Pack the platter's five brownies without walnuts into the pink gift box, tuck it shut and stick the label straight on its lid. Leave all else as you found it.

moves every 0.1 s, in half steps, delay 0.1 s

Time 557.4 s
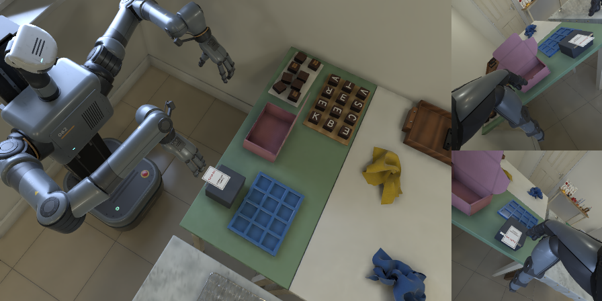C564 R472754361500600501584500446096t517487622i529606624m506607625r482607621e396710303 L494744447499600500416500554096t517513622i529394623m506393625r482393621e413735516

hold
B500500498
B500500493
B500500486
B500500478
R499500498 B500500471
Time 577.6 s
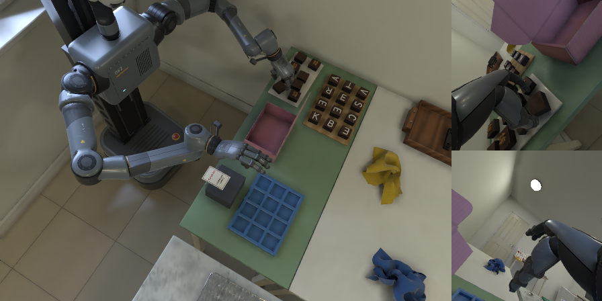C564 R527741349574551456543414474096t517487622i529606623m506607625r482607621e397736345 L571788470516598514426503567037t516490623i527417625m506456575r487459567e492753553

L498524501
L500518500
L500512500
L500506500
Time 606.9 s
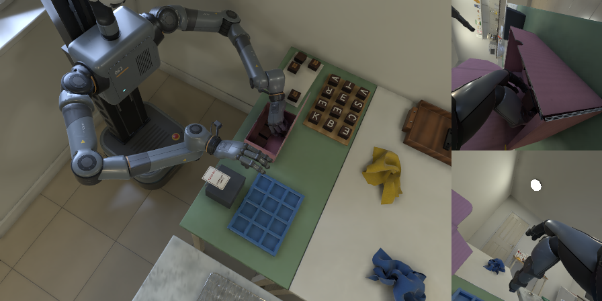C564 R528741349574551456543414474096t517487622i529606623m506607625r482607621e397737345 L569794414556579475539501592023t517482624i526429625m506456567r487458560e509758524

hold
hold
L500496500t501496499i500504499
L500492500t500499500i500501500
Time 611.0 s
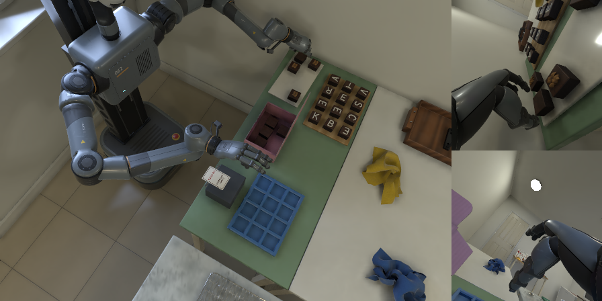C564 R528741349574551456543414474096t517487622i529606623m506607625r482607621e397737345 L599787513541582540415519548038t517491624i527417625m506456575r487459566e486753560

L500528500
L500522500
L500514500
hold
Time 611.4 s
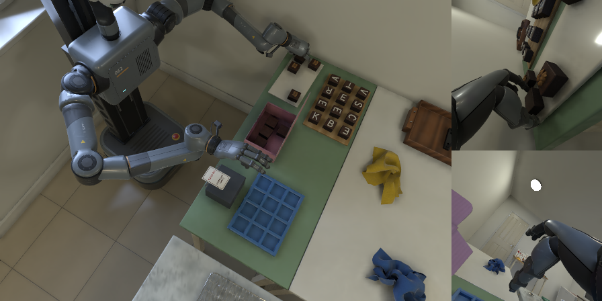C564 R528741349574551456543414474096t517487622i529606623m506607625r482607621e397737345 L599792513541582540415519548038t517491624i527417625m506456575r487459566e485755559

hold
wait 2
Lt500497500i500504500
L498500501
Lt500497500i500504500
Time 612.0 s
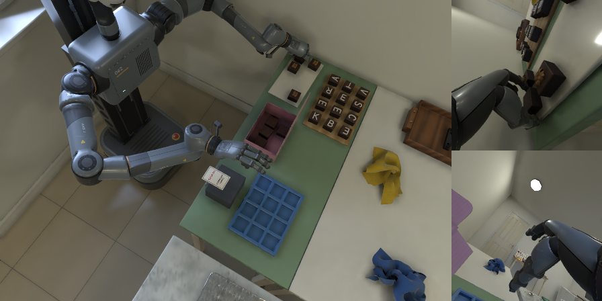C564 R528741349574551456543414474096t517487622i529606623m506607625r482607621e397737345 L599792513541582540415519548036t517489624i527419625m506456575r487459566e485755559

L500500500t500497500i500505500
Li500505500
Lt500502500i500506500
Li500506500
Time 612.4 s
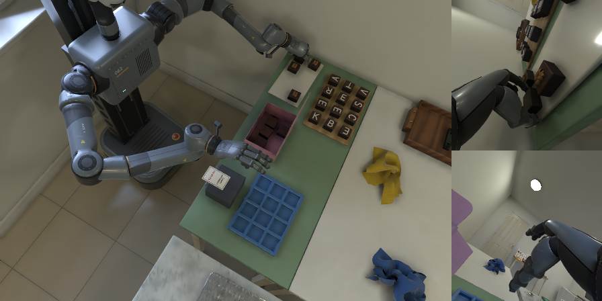C564 R528741349574551456543414474096t517487622i529606623m506607625r482607621e397737345 L599792513541582540415519548031t517488624i526424625m506456575r487459566e485756559

Li500506500
Li500506500
Lt500498500i500502500
Lt500493500i500505499m500500499r500500499
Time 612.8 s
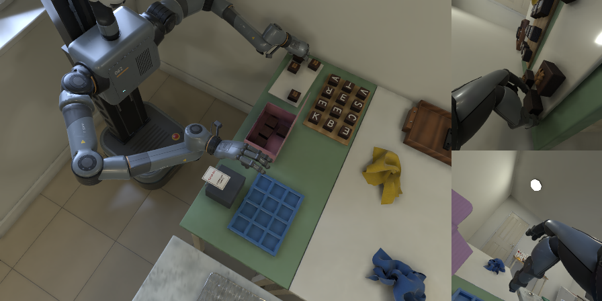C564 R528741349574551456543414474096t517487622i529606623m506607625r482607621e397737345 L599792513541582540415519548030t517490624i526430626m506456575r487459566e485756559

Lm500500497r500500497
Lt500492499i499506498
Lm500500497r500500497
Lm500500497r500500497
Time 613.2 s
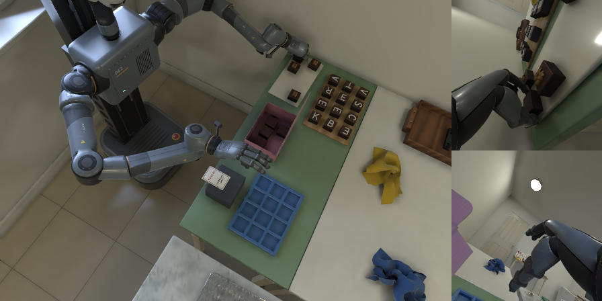C564 R528741349574551456543414474096t517487622i529606623m506607625r482607621e397737345 L599792513541582540415519548027t516488624i526431625m506456572r487459564e485756559

Lt501494500m500500497
Lm500500497r500499498
hold
L498482494500502500500
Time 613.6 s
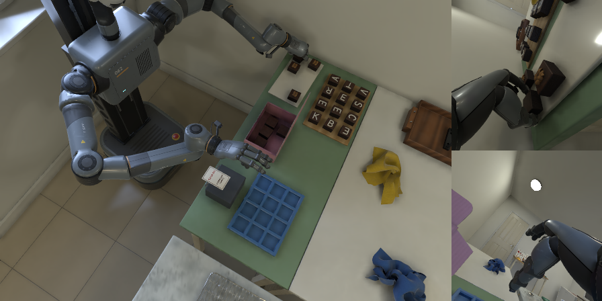C564 R528741349574551456543414474096t517487622i529606623m506607625r482607621e397737345 L599792513541582540415519548027t516487624i525432624m506456568r487459561e485756559

L494454485500506500500
L485446463500514500500
L474460433500524500500
L468474413500530500500
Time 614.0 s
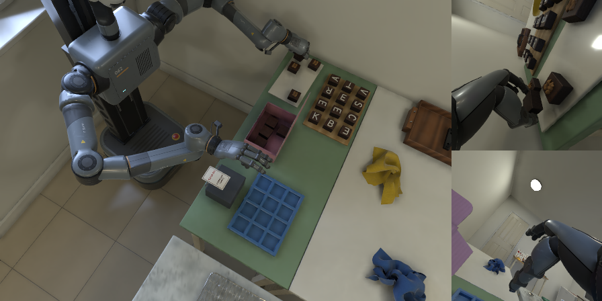C564 R528741349574551456543414474096t517487622i529606623m506607625r482607621e397737345 L596784505545582536420519557026t517486624i525432624m506456568r487458560e486751560

L466480406500534500500e510478497
L465482408500534500500
L465482408500534500500
L465482408498536501500
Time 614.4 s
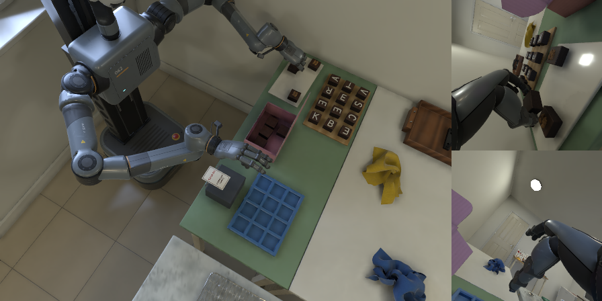C564 R528741349574551456543414474096t517487622i529606623m506607625r482607621e397737345 L588780484553581524437519576025t517486624i525432624m506456568r487458560e488747559

L464482406498536501500
L467482408500534500500
L467482408500534500500
L465482408498534501500
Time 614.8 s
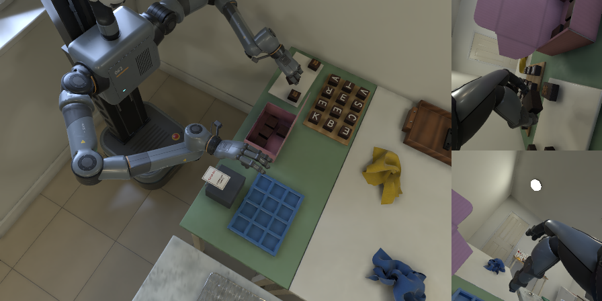C564 R528741349574551456543414474096t517487622i529606623m506607625r482607621e397737345 L581776463557581510459518589025t517486624i525432624m506456568r487458560e493744555

L467482408498534501500
L467484408500536500500
L467486408500536500500
L467490408498534501500
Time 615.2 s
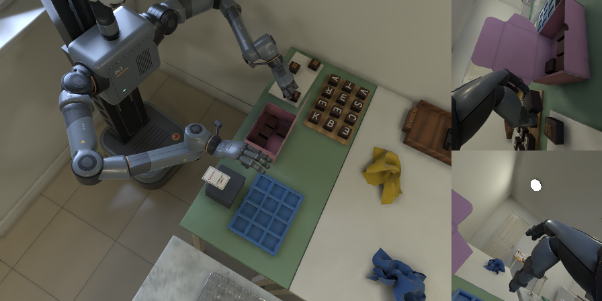C564 R528741349574551456543414474096t517487622i529606623m506607625r482607621e397737345 L574773443558582495484518597025t517486624i525432624m506456568r487458560e500744547

L467496408499534502500t501494499i500505499m500500499r500500499e531526451
L468500412500536500500e530526447
L468504412500536500500
L468506413500534500500
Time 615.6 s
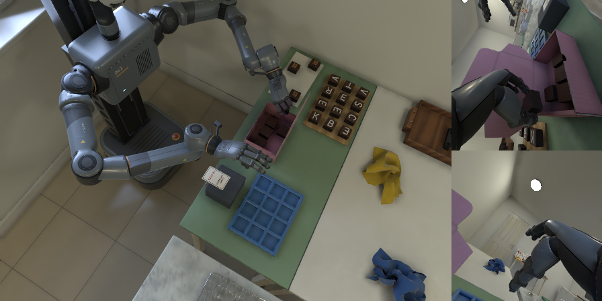C564 R528741349574551456543414474096t517487622i529606623m506607625r482607621e397737345 L566773422554582480510517598025t517485623i525432624m506456567r487458560e507750535

L469508415498532501500
L470510419498532501500
L472510421500530500500
L477508438500524500500
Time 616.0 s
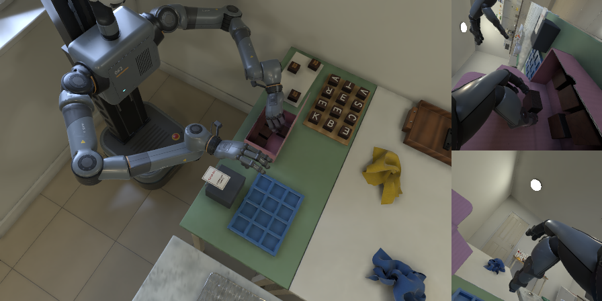C564 R528741349574551456543414474096t517487622i529606623m506607625r482607621e397737345 L559775403547582468533517593024t517485623i525432624m506456567r487458560e512753521

L488502468
hold
R499498504
L501500504
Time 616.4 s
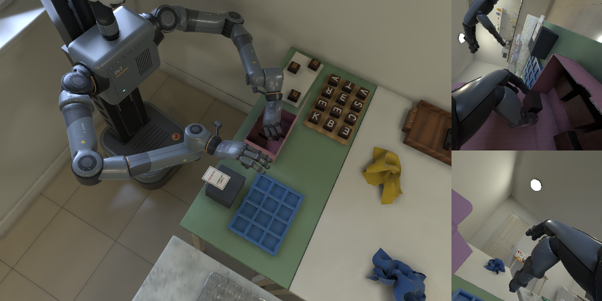C564 R528741350574551456543414474096t517487622i529606623m506607625r482607621e397737345 L558775399545582466538517591024t517485623i525432624m506456567r487458560e513754517

hold
hold
R499500498 L503522491
L510548485501500502500
